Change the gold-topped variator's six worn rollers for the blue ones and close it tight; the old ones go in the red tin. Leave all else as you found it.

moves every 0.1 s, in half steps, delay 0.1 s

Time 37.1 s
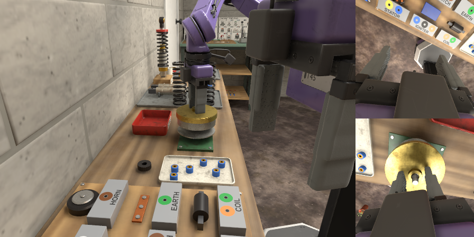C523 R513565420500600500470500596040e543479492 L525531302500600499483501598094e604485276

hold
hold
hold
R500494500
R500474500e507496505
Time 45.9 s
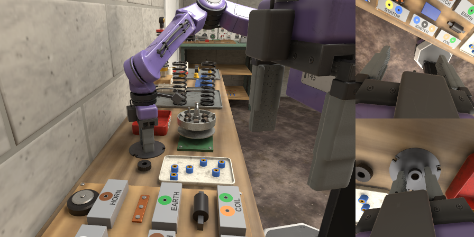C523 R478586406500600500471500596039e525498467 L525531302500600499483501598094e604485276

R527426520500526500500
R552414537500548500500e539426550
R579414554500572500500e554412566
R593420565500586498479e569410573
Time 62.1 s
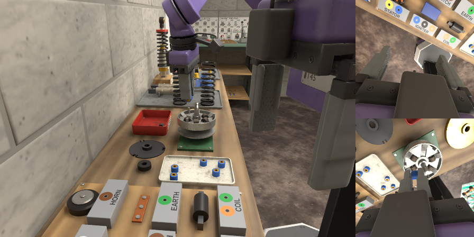C523 R506554419509599513546484588013e546466475 L525531302500600499483501598094e604485276

R498580532
R500570510502508500500
R500548502
R502524500
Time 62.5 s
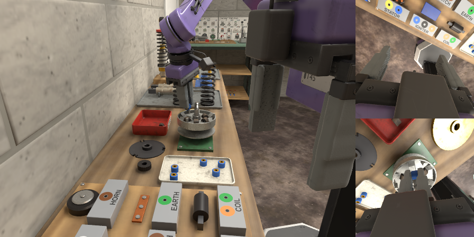C523 R506566425511598515558481579013e543469475 L525531302500600499483500598094e604485276

hold
hold
hold
hold
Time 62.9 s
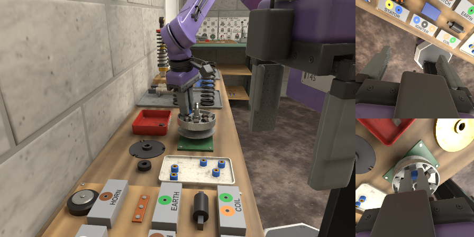C523 R506568425511598515558481579013e543470474 L525531302500600499483501598094e604485276

R500504500
R500508498
R498508498
R496506497
R496504497
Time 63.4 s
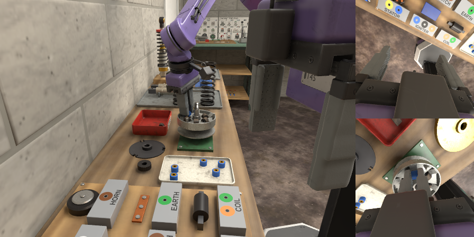C523 R506569425511598515558481579013e542470474 L525531302500600499483501598094e604485276

hold
R500504500493500507500
R502504500483500513500
R504504503476500518500
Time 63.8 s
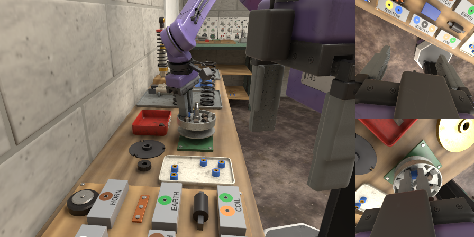C523 R506570424508599512559486580013e543470476 L525531302500600500483500598094e604485276

R504502503476500518500e521502561
R504502501482500511500
hold
R500500498498500502500
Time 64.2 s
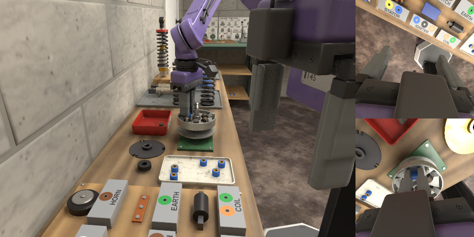C523 R507570425500600500559500581013e546471484 L525531302500600499483501598094e604485276

hold
hold
hold
R500500502500500500510
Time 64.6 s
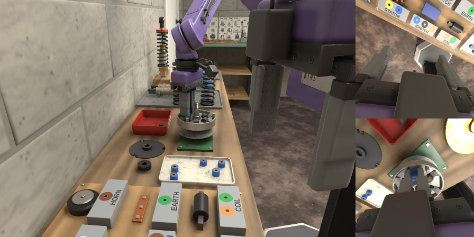C523 R507570425500600500559500581013e546470484 L525531302500600499483501598094e604485276

R500500502500498500505
hold
R502498500
R500482498500490500500
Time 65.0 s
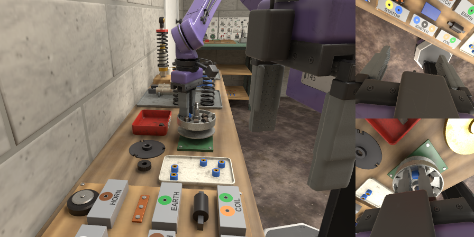C523 R507570425500600500558500581018e546470484 L525531302500600499483501598094e604485276

R500466492500476500500
R497466485500446500500
R496478477500418500500e483526515
R495492473500398500500e471538513
